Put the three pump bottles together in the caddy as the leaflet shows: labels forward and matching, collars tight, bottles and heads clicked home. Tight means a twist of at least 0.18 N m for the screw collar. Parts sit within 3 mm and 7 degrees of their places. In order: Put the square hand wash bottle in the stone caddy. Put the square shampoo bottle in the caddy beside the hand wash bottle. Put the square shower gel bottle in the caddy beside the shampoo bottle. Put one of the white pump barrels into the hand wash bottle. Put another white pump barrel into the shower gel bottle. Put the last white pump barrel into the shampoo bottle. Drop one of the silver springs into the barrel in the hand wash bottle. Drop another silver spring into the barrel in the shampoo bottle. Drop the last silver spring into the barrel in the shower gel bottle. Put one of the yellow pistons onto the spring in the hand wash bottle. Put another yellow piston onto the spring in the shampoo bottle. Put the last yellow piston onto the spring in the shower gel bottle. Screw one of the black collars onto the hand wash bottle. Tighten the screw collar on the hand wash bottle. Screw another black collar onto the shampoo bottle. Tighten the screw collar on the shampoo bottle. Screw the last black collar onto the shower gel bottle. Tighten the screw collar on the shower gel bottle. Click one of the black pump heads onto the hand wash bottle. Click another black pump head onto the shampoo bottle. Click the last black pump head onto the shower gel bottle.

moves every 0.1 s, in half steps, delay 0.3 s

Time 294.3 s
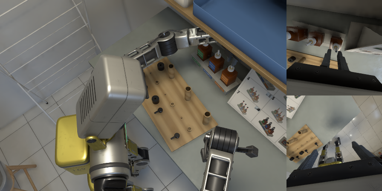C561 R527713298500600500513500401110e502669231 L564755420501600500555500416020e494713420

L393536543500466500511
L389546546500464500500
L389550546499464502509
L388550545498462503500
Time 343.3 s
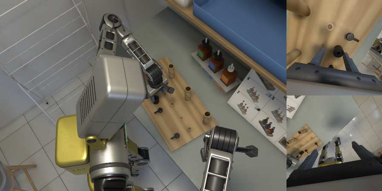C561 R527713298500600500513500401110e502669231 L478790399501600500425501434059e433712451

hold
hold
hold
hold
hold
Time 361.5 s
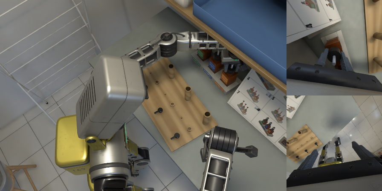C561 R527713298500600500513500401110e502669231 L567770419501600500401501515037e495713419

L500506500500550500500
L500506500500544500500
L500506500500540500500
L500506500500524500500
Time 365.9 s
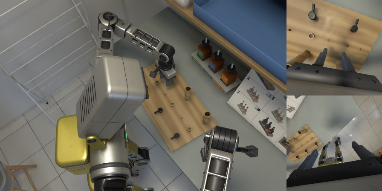C561 R527713298500600500513500401110e502669231 L485784416492600495448500586044e428708451

L454512500505504496500
L477506501
L493502501500500500500
hold
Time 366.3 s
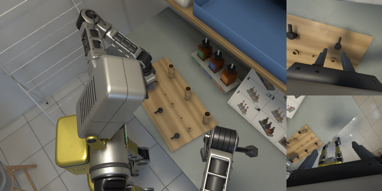C561 R527713298500600500513500401110e502670231 L465790417499600499451500587044e411699447

L500500500
hold
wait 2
L500516500
L500532500
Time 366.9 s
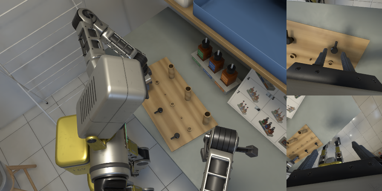C561 R527713298500600500513500401110e502669231 L462791417500600500452500587044e409697446

L499536502
L500530500
L500518500
L500506500
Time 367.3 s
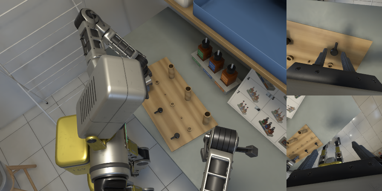C561 R527713298500600500513500401110e502669231 L462796417500600500452500587044e411699447

hold
L500500500500500500460
L500500500500500500460
L500500500500500500460
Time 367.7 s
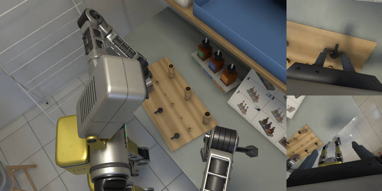C561 R527713298500600500513500401110e502669231 L462799417500600500452500587044e414700448

L500500500500500500490
L500500500500500500490
L500500500500500500490
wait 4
L500486500
L503474499
L520478497499494502500
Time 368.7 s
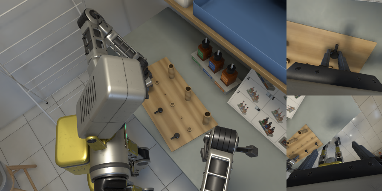C561 R527713298500600500513500401110e502669231 L462799417500600500452500587023e414700448

L540490495499486506500
L564492492500480509500
L585490493499474511500
L601484495498470512500
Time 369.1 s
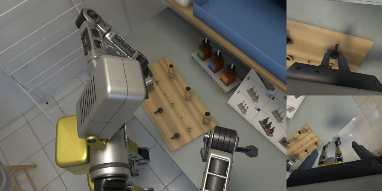C561 R527713298500600500513500401110e502669231 L464795417499600500450500587023e413700448

L611478498498470512500
L613470507500474512500e600530497
L611466519503478511500e598520489
L608458533506486510500
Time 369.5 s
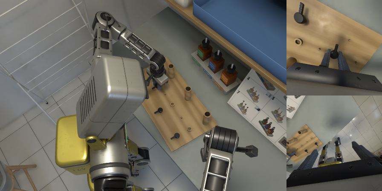C561 R527713298500600500513500401110e502669231 L481793415491600498435496576023e429710451

L601454545508494509500
L593446559512504507500
L584444570516512504500
L578442581520522505500
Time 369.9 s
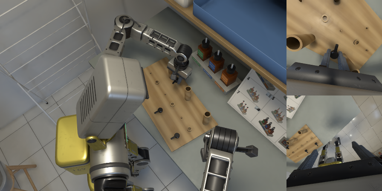C561 R527713298500600500513500401110e502669231 L505785419483598497424488564023e450715449

L573442587524530502500
L566440587525534500500
L558438585525534500500
L547440572521526503500
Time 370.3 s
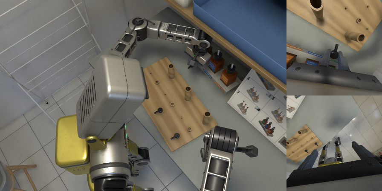C561 R527713298500600500513500401110e502669231 L525773434478597509430478568023e466714443

Re500500500 L533444555516516504500e532470479
L521456537510510506500e529474482
L512470523506504506500
L505486512
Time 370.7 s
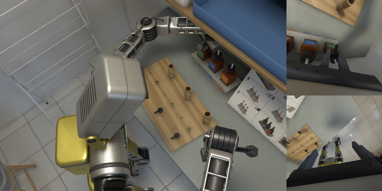C561 R527713298500600500513500401110e502669231 L537759451481594529447465577023e476709438

hold
hold
hold
hold
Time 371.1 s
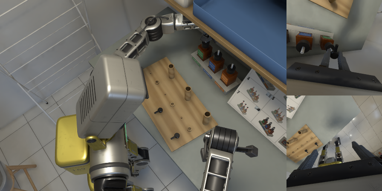C561 R527713298500600500513500401110e502669231 L541752456479592534452460578023e480705435

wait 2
L508508507500502500500
L515514511
L512516507502502501500
L506512501
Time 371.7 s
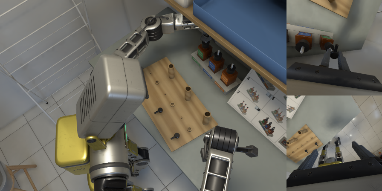C561 R527713298500600500513500401110e502669231 L541752457479592534452460578023e480705435

L500508500
L499506502
L498504503
L497500505
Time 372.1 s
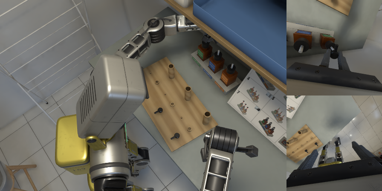C561 R527713298500600500513500401110e502669231 L543755458479591535453459578023e482706433

L497500505
L497502505497500498500
L498504503486500492500
L499506502474500485500
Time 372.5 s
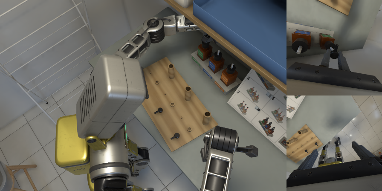C561 R527713298500600500513500401110e502669231 L542756459479591535453459578023e482706433

L500506500470500481500
L500506500470500481500
L500506500470500481500
L500506500470502483500
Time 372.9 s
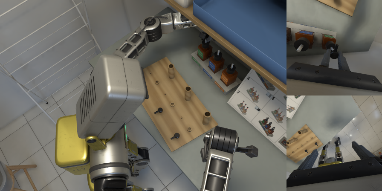C561 R527713298500600500513500401110e502669231 L542756459486596523450473582023e479707436

L500506500481502489500
L500506500493500496500
hold
hold
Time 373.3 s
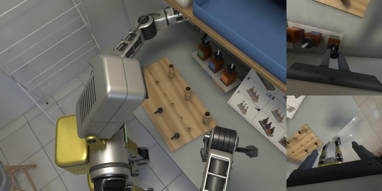C561 R527713298500600500513500401110e502669231 L542757459499600502449498586023e473708440

hold
L500510500
L500514500
L500516500
L499518502
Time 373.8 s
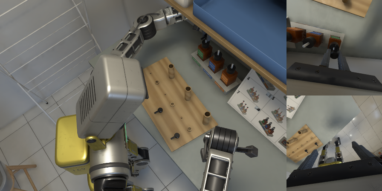C561 R527713298500600500513500401110e502669231 L542757459500600500449500586023e472708440

L499522502
L499524502
L499526502
L499524502
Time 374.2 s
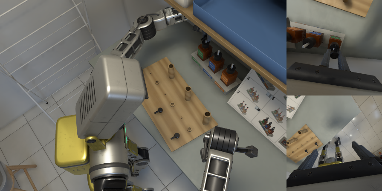C561 R527713298500600500513500401110e502669231 L542758459501600500449500586023e472709440

L499528502
L498532503
hold
L501504503499500502500
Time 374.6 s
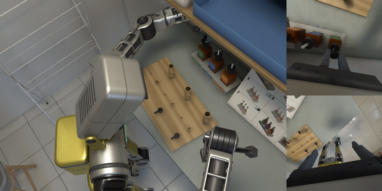C561 R527713297500600500513500401110e502669231 L542759459501600500449500586023e472709440

hold
hold
hold
hold
